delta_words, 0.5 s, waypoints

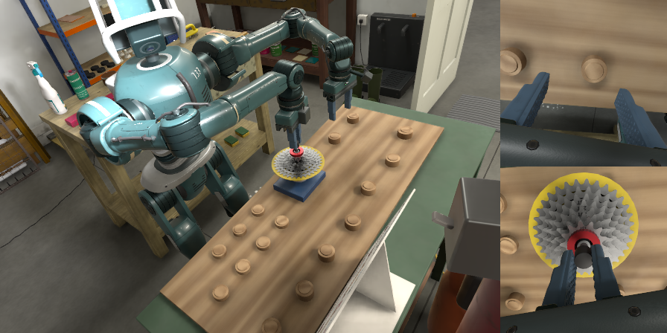R 28 598 778, 0 100 1, 49 -1 87, 18. L 190 645 973, 1 100 0, -73 1 -68, 71. Base. Camera 774, -11 65 75, 99 17 0

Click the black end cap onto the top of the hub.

R down 8 close 8 L right 0 B500500500
